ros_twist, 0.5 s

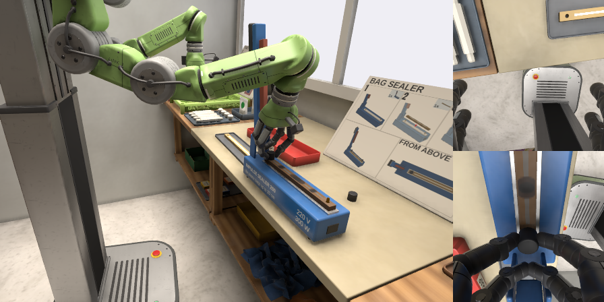R 483 -246 97, -5 29 -96, -98 -17 0, 14, tips 19 -15 145, 18 15 146, -18 4 145, -18 -5 145. L 341 185 169, 0 0 -100, 0 -100 0, 126, tips 18 74 147, 18 -74 147, -18 -74 147, -18 74 147. Base. Camera 212 -887 381, 22 89 -39, 97 -22 3

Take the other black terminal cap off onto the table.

right_twist: {linear: {x: -0.001, y: 0.002, z: 0.014}, angular: {x: 0.00, y: 0.00, z: 0.00}}
right_gripper: {position: 0.000}
right_thumb: {thumb_x: -0.001, thumb_y: -0.023, thumb_z: 0.020}
right_index: {index_x: 0.000, index_y: 0.030, index_z: 0.033}
right_middle: {middle_x: 0.000, middle_y: 0.027, middle_z: 0.036}
right_ring: {ring_x: 0.000, ring_y: -0.029, ring_z: 0.035}
left_twist: {linear: {x: 0.000, y: 0.000, z: 0.000}, angular: {x: 0.00, y: 0.00, z: 0.00}}
left_gripper: {position: 0.126}
left_thumb: {thumb_x: 0.000, thumb_y: 0.000, thumb_z: 0.000}
left_index: {index_x: 0.000, index_y: 0.000, index_z: 0.000}
left_middle: {middle_x: 0.000, middle_y: 0.000, middle_z: 0.000}
left_ring: {ring_x: 0.000, ring_y: 0.000, ring_z: 0.000}
cmd_vel: {linear: {x: 0.000, y: 0.000}, angular: {z: 0.000}}
